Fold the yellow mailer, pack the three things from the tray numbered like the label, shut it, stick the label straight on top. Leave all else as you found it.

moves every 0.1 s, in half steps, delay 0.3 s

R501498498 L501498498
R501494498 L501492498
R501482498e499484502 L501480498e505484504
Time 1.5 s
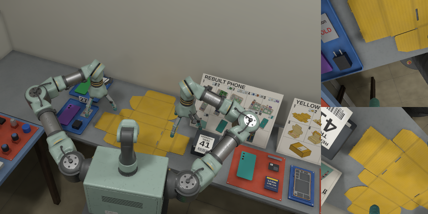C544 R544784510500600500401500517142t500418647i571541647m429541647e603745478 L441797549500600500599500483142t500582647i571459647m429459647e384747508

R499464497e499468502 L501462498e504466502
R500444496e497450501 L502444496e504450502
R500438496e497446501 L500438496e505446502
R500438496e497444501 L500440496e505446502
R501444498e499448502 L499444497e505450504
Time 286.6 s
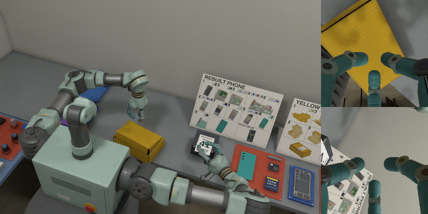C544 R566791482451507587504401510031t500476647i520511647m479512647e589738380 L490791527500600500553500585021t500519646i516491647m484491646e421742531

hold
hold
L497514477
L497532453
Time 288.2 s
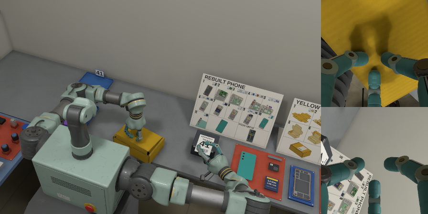C544 R566790482450507587504401510031t500476647i520511647m479512647e589738380 L489810512500600500553500585021t500519646i516491646m484491646e421758529

hold
hold
hold
hold
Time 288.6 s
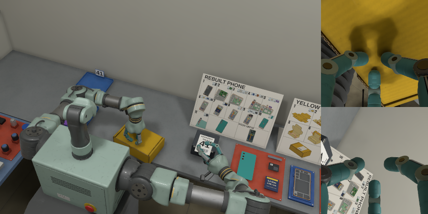C544 R566790482451507587504401510031t500476647i520511647m479512647e589738380 L488815511500600500553500585020t500518646i516491647m484491646e420762528

Lt500501501
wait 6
Lt500502502
hold
hold
hold
L497506497
hold
hold
Lt500503501
hold
hold
hold
hold
hold
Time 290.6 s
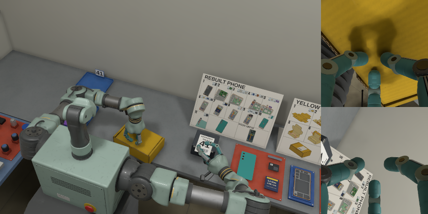C544 R566790482451507587504401510031t500476647i520511647m479512647e589738380 L488815511500600501553499585021t500518646i516491647m484491646e420762528

Lt500503502
hold
hold
hold
Lt500504501
hold
hold
hold
hold
Lt500503502
hold
hold
hold
Lt500504502
hold
hold
hold
hold
hold
hold
hold
hold
hold
hold
Lt500504503
hold
hold
hold
hold
hold
Lt500505501
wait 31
Lt500504502
hold
hold
hold
hold
hold
Lt500503502
hold
hold
hold
Lt500504502
hold
hold
hold
hold
hold
hold
hold
hold
hold
hold
hold
hold
hold
hold
hold
hold
hold
hold
hold
hold
hold
hold
hold
hold
hold
Lt500504501
hold
hold
hold
Lt500503502
hold
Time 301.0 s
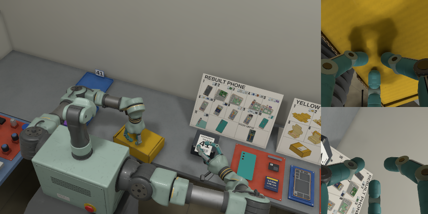C544 R566790482451507587504401510031t500476647i520511647m479512647e589738380 L488815511500600501553499585020t500518646i516491647m484491646e420762528

hold
hold
hold
hold
hold
hold
hold
hold
hold
Lt500503502
hold
hold
hold
hold
hold
hold
hold
hold
Lt500504502
hold
hold
hold
hold
hold
hold
hold
hold
hold
hold
hold
hold
Lt500504501
hold
hold
hold
hold
Lt500503502
hold
hold
hold
hold
hold
hold
hold
hold
Lt500503502
hold
hold
hold
hold
hold
hold
hold
Lt500504502
hold
hold
hold
hold
hold
hold
hold
hold
hold
hold
hold
hold
hold
hold
hold
hold
hold
hold
hold
hold
Lt500504501
hold
hold
hold
hold
Lt500503502
hold
hold
hold
hold
hold
hold
Lt500503502
hold
hold
hold
hold
hold
hold
hold
hold
hold
Lt500504502
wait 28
L498492499497502501500t500504501
L500478500
L503462503e510480502
L504450506t500499500e509472504
L506442511t500497499e509468504
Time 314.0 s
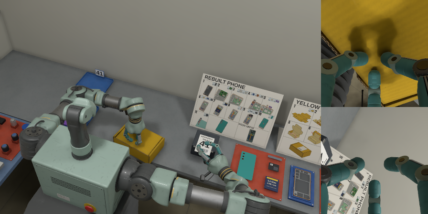C544 R566790482451507587504401510031t500476647i520511647m479512647e589738380 L488815511500600501553499585021t500519647i516491647m484491646e420762528

L507440514
L506456511
L502476505
hold
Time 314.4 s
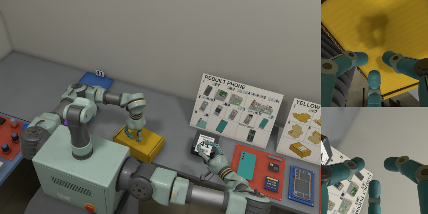C544 R566790482451507587504401510031t500476647i520511647m479512647e589738380 L489809512500600500554500584022t500520647i516491647m484491646e421758529

hold
hold
R500534500 L512484523
R503572503e480636467 L527468547
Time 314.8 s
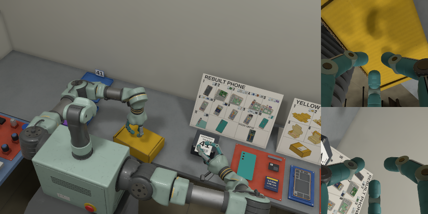C544 R566790482451507587504401510031t500476647i520511647m479512647e589738380 L490803514500600500554500584021t500519647i516491647m484491646e422754529

R507606508500500500500e471674472 L540456566
R510610513 L543456565
R508592526 L529468548
R510570535
R513542545
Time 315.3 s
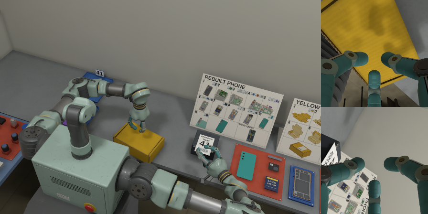C544 R567800483450506587504401509031t500476647i520511647m479512647e586754376 L494800520500600500554501584021t500519647i516491647m484491646e425750529

R513526550
R514510548
R513504539
R509498524
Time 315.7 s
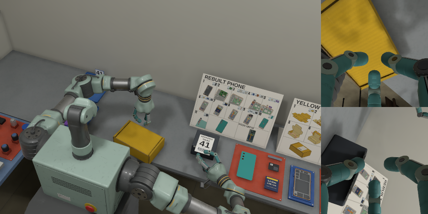C544 R569814488450506586504401510031t500476647i520511647m479512647e582773380 L498796526500600500554501584021t500519647i516491647m484491646e428746528

R502496510500500500500
hold
Rt500501500i499500500
R496496498t500504498i495497498m505497498
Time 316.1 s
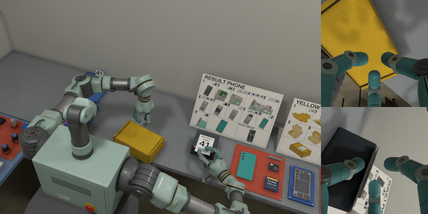C544 R572816496450506586504401510031t500476647i520511647m479512647e582778386 L498796526500600500554500584021t500519647i516491647m484491646e428746528

Rt500504500i497498500m503498500
R498498499t500502499i497499499m503498499
Rt500505499i494497498m506497498
Rt500501500i499499500m501500500
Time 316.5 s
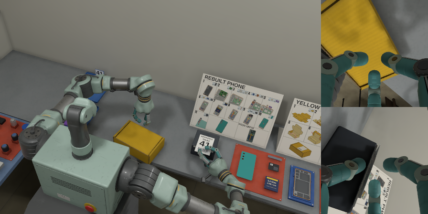C544 R572816496450506586504401510026t500479646i518510646m481511646e582778386 L498796526500600500554500584021t500519647i516491647m484491646e428746528

R496498498t500503499i496498499m504498499
Rt500498501i503501502m498501502
Rt500501501i500500501m500500501
Rt500501500i498499500m501499500
Rt500501500i499500500m500499500
Rt500502499i496498499m504498499
Rt500502501i499500501m502499501
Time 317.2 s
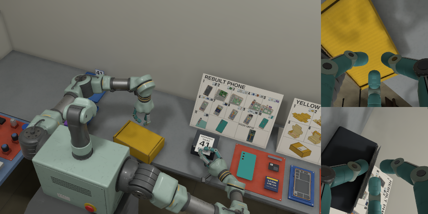C544 R572816496450506586504401510019t500482646i515508646m485509646e582778386 L498796526500600500554500584021t500519647i516491647m484491646e428746528

Rt500501499i498499499m502499499
R497498497t500505498i494496497m506497497
Rt500501500i499499500m501499500
Rt500503500i496498499m504498499
Rt500505498i494497497m506496497
Rt500501501i501501501m499501501
Rt500499501i500500501m500500501
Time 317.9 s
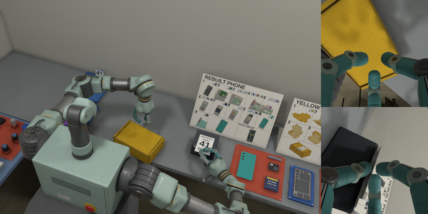C544 R572816496450506586504401510008t500487645i509505645m490506644e582778386 L498796526500600500554500584021t500519647i516491647m484491646e428746528

R498498499t500502499i497498499m503498499
Rt500506497i492495496m508495496
Rt500502501i500500502m500500502
Rt500497502i504503502m500500502
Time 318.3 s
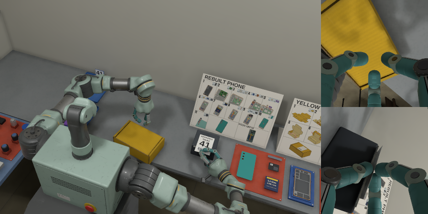C544 R572816496450506586504401510005t500488646i508505645m491505645e582778386 L498796526500600500554500584021t500519647i516491647m484491646e428746528

Rm501499502
Rm503497501
Rt500500501i499499500m501499499
Rt500504499i494496497m505497496
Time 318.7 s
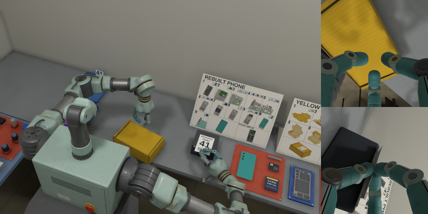C544 R572817496450506586504401510003t500490646i508504646m492505646e582778386 L498796526500600500554500584021t500519647i516491647m484491646e428746528

Rt500507497i490494495m508495493
Rt500507496i490494494m509494493
Rm509493494
R496496498t500507497i491495495
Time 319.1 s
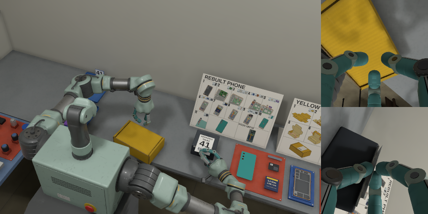C544 R572817496450506586504401510002t500490646i508505646m494504646e582778386 L498796526500600500554500584021t500519647i516491647m484491646e428746528

hold
Rm509494494
R496494498
R496484498
R495470496
R493452490
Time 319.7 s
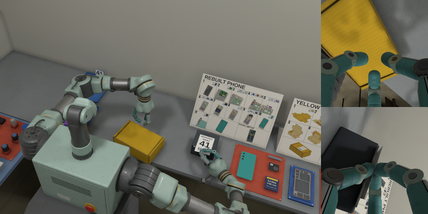C544 R572817496450506586504401510000t500491646i507503645m495504645e582778386 L498796526500600500554500584021t500519647i516491647m484491646e428746528

R492436483
R490424478
R485420480
R450438493500502500500
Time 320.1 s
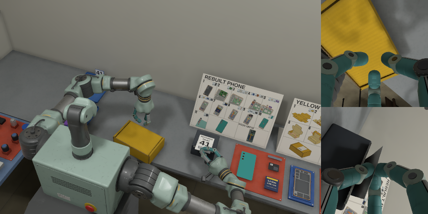C544 R572812495450506586504401510000t500491646i506504645m495503645e583776385 L498796526500600500554500584021t500519647i516491647m484491646e428746528

R411460508499506502500
R380478519497508501500
R370482521497510501500
R368484520497510501500
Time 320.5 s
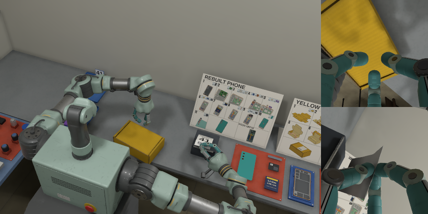C544 R568800493451507587504401510000t500491646i506504645m495503645e585765380 L498796526500600500554500584021t500519647i516491647m484491646e428746528

R368484520497510501500
R368486520497508501500
R369488523497508501500
R374492522497510501500
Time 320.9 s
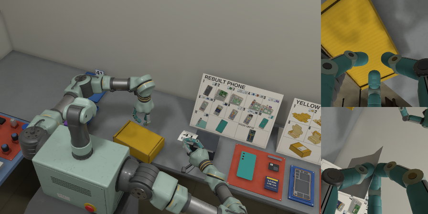C544 R546798497455508589505401511000t500491646i506504645m495503645e583769378 L498796526500600500554500584021t500519647i516491647m484491646e428746528

R376496521497510501500
R379500520497510501500
R379502520497508501500
R379504520496508500500e412608566
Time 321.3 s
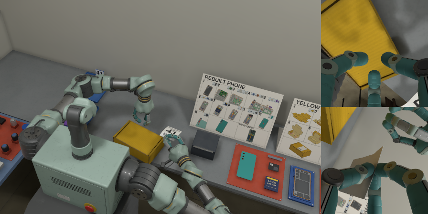C544 R528797501459508591507401512000t500491646i506504645m495503645e577785382 L498796526500600500554500584021t500519647i516491647m484491646e428746528

R379504520496510500500e400604567
R379504520496510500500
R386504519497510501500
R417502513
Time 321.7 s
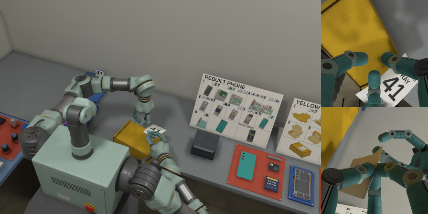C544 R505797505465510593509401514000t500491646i506504645m495503645e564805391 L498796526500600500554500584021t500519647i516491647m484491646e428746528

hold
hold
hold
hold
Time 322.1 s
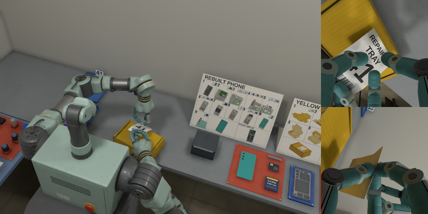C544 R488798508470511595510402514000t500491646i506504645m495503645e544820400 L498796526500600500554500584021t500519647i516491647m484491646e428746528

hold
hold
R498498499
R499500502
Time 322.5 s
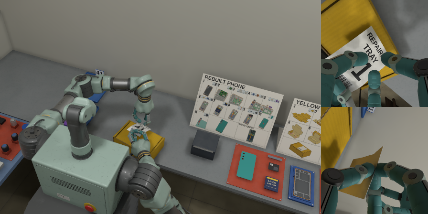C544 R488798508470511595510402514000t500491646i506504645m495503645e543821401 L498796526500600500554500584021t500519647i516491647m484491646e428746528

hold
hold
hold
hold
R499516502494500504500 L498516499
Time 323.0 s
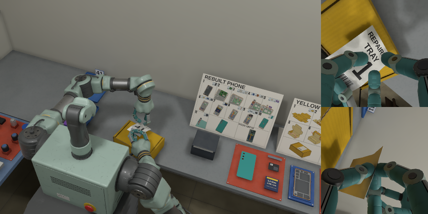C544 R488799509470511595510402515000t500491646i506504645m495503645e543821401 L498796526500600500554500584021t500519647i516491647m484491646e428746528

R502534505488500508500 L498536499
R504548506483500510500 L496554498
R502544505484500511500 L496560498
R499528502489500506500 L496560498
R498514499 L498558499
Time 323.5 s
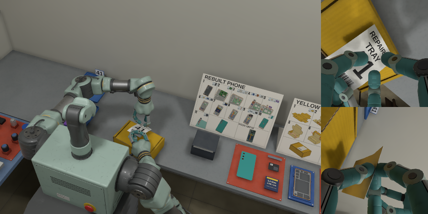C544 R488802509469514594512402518000t500491646i506504645m495503645e543821401 L498800526500600500554500584021t500519647i516491647m484491646e428748528

L498550499
L499540497
L497532497
R498496499t500505498i493496497m507496496 L498526499
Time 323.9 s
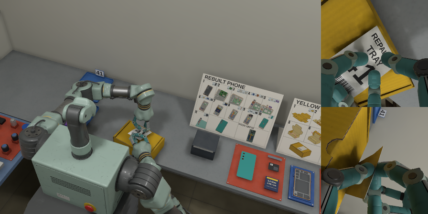C544 R489808510469519593516404524000t500491646i506504645m495503645e543821400 L498810526500600500554500584021t500519647i516491647m484491646e428755527

R498494499t500502499i498499499m502498499 L498516499
R498492499t500499500i501500500m499500500
R499492502t500498500i502501500m498501500
R499492502t500501499i500500499m501500499
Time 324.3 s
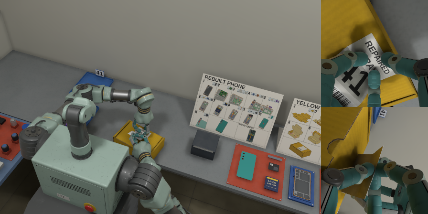C544 R489808510469519593516404525000t500491646i506504646m494503646e543821400 L498815526500600500554500584021t500519646i516491646m484490646e428758527

R499492502t500500499i501500500m500501500 L496512498t500500501m499501501
R499490502t500497500i503501500m497502500
R499490502t500492500i508504500m493504500
R499490502i506503501m494503501
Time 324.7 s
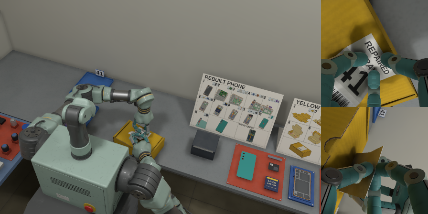C544 R489807510469519593516404525003t500489646i508505645m493504646e544821401 L498815526500600500554500584021t500518646i516490646m484490646e428758527

R499492502t500490501i507504501m492504501 Lt500501501i500501501
R499492502t500491501i505503501m494504501
R499492502t500490500i505503500m494504500
R498492499t500492500 Lm498502501
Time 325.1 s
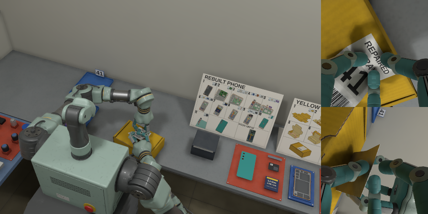C544 R489805510469519593516404525015t500483646i513508646m488507646e544820402 L498815526500600501554499584021t500518646i516490646m484490646e428759527

R491492490i502501500
R483494475t500499501
R474494464t500501501
R475494458502498501500t500504500 L496510498t500504501i503500501m496500501
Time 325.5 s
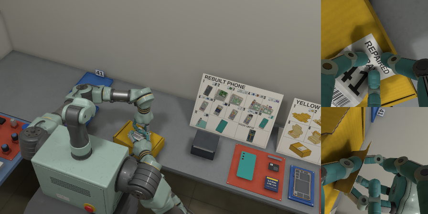C544 R489804510469519593516404525031t500472646i519511646m481511646e544820403 L498815526500600501554499584020t500518647i516491647m484490646e428758527

R505490454504492500500t500505500 L496494498t500505501m495499501
R537486451507486499500t500505500 L495476496t500506501i505499501m494498501
R568478447510480498500 L491462490t500508501i507497501m493496501
R580472444512478499500 L486456478t500504500i503497500m498498500
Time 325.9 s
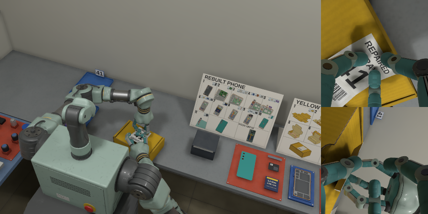C544 R486804505469518593516404524032t500473647i519511646m480512646e541822399 L498815526500600500554499584021t500518646i516491647m484491647e428758527

R587466438513476499500 L475464463t500503499i503497499m498497499e482494507
R591462438513476499500 L466476450t500501499
R593458439512476499500 L463486446t500503499i504497499m496497499
R595458439512476499500 L466494450t500503500m497498500
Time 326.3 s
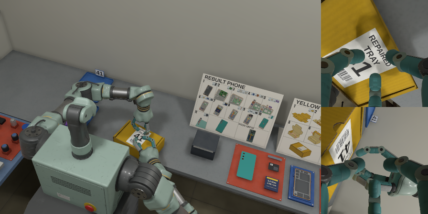C544 R496800496459514590513403521029t500477647i519511646m480512646e557810389 L497810524500600500554500584034t500526647i521488647m478488647e427756528

R595456439512476499500 L473510462t500505500i505497500m496497500
R592460442512478499500 L481526474m497498500
R563468458509484500500 L489536486
L494538495
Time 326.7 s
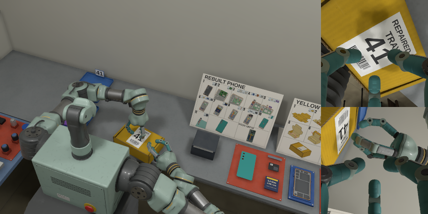C544 R510795487448509585510402516029t500477647i519511646m480512646e576784376 L492808517500600500554500584041t500529646i524486646m475486646e423756529

L496532498
L498526499
L498516499
L497510497
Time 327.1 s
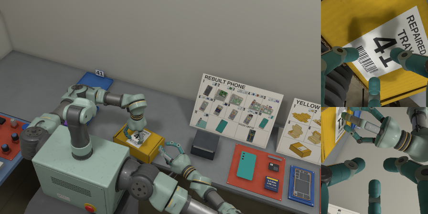C544 R523789479439505579507401512029t500477647i519511646m480512646e582763370 L490814513500600500554500584048t500532646i528484647m473484646e421760528

hold
L497506497t500501501
L497486497
L495462498t500502501
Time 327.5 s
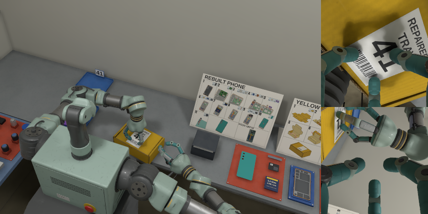C544 R522789479439505579508401512029t500477647i519511646m480512646e582764370 L490815514500600501554499584047t500531646i528484646m473484646e421762528

L485440504t500502501
L469428515t500500501
R497496497 L444428527t500499500
L424430538
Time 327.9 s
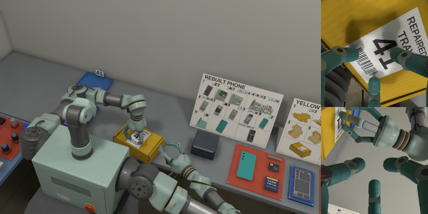C544 R523789479439505579508401512029t500477647i519511646m480512646e582764370 L490813514500600500554500584048t500532647i528484646m473484646e421761528

L411434548e418458518
L407434551
L407434551
L412438546
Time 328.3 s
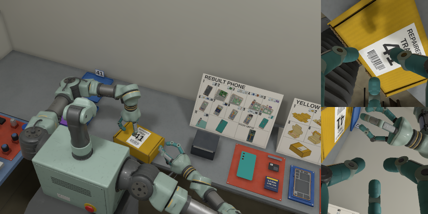C544 R522789479439505579508401512029t500477647i519511646m480512646e582764370 L481801519500600500554500584048t500532647i528484646m473484646e414752531

L438454531
hold
L489492504
hold
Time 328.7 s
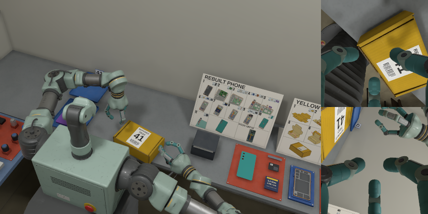C544 R522789479439505579508401512029t500477647i519511646m480512646e582764370 L466791527500600500554500584048t500532647i528484646m473484646e399745533

L498498499
hold
hold
R495496496
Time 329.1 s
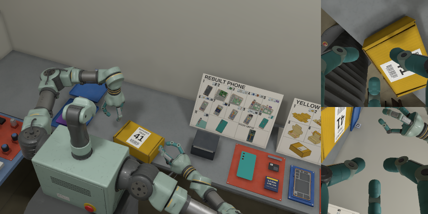C544 R523789479439505579508401512029t500477647i519511646m480512646e582764370 L464789528500600500554500584048t500532647i528484646m473484646e395743533

hold
R497496497
hold
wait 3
R497496497
